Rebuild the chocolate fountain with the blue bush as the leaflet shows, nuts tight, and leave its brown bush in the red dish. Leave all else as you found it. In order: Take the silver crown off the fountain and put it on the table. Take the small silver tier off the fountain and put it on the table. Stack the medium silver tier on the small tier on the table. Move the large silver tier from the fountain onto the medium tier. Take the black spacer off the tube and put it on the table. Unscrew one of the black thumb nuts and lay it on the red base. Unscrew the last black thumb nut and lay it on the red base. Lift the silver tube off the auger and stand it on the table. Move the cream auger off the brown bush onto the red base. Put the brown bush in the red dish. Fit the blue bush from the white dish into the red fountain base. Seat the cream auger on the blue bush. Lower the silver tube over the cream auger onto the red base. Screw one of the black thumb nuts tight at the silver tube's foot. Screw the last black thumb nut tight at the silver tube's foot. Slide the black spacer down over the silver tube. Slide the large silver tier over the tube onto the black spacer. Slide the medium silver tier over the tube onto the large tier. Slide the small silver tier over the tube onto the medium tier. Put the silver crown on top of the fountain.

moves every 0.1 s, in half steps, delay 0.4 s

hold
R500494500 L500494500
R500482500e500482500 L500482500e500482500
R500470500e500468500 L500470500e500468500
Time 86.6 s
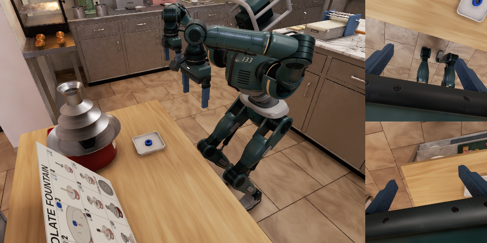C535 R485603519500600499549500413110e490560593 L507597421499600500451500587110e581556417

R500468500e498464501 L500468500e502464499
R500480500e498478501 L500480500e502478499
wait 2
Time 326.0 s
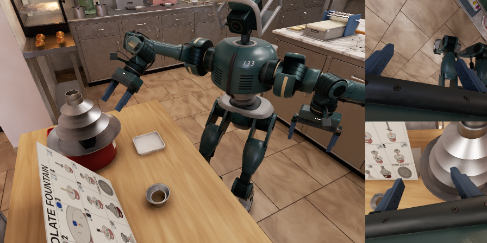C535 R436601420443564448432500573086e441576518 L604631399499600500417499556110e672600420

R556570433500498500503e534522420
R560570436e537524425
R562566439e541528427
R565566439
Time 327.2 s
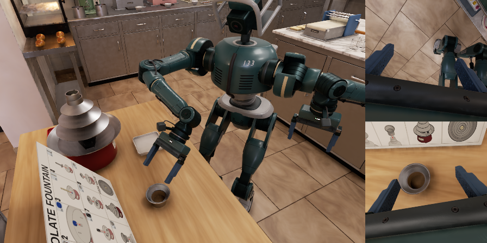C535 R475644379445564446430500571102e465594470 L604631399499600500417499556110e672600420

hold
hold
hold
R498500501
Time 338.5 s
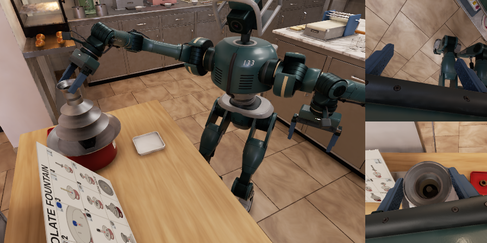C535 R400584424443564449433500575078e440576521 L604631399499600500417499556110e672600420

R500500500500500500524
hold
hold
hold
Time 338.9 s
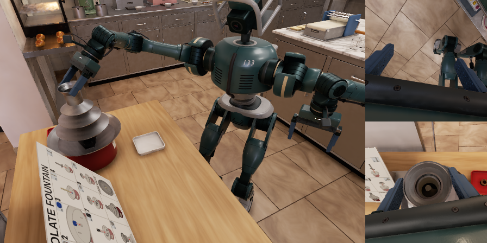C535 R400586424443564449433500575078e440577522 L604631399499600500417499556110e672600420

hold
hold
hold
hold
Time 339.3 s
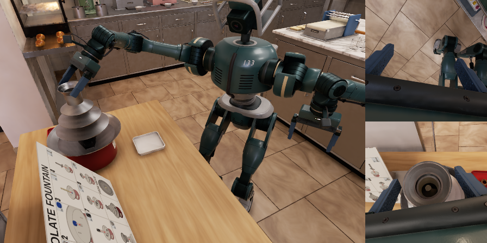C535 R400586424443564449433500575102e440577522 L604631399499600500417499556110e672600420

R510492507e501492509
R518480514e503486515
R526468523
R531462530502500499504
R539448538
R548438544500500500504
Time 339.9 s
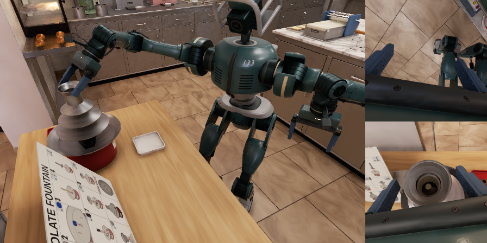C535 R401585425443564449433500575102e440577522 L604631399499600500417499556110e672600420

R551434545
R546438541
R538452532
R525468521
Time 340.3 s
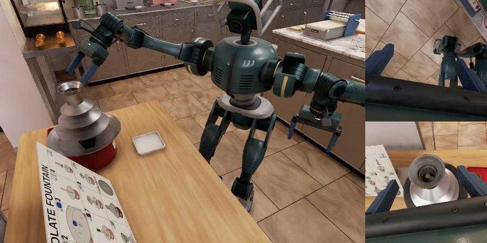C535 R408576432443564449433500575110e441574527 L604631399499600500417499556110e672600420

R511484512
hold
R500500500
hold
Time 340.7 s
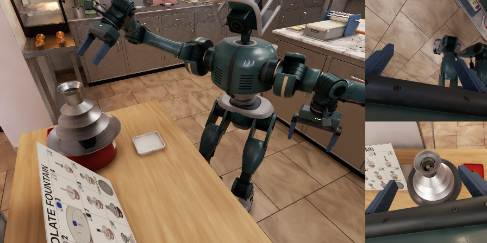C535 R417565439443564449433500575110e442569531 L604631399499600500417499556110e672600420

hold
hold
hold
hold
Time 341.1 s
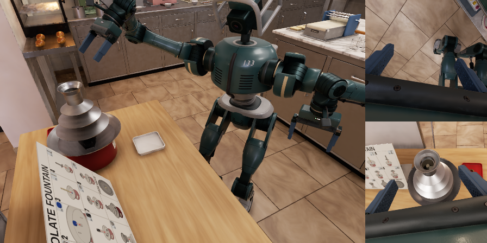C535 R418563441443564449433500575110e443569531 L604631399499600500417499556110e672600420

hold
hold
hold
hold
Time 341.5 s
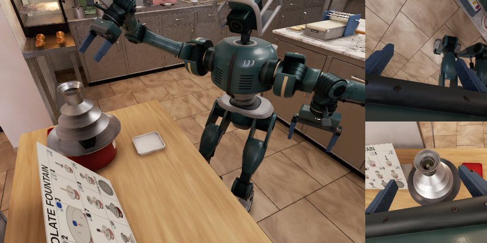C535 R418563441443564449433500575110e443569531 L604631399499600500417499556110e672600420

done
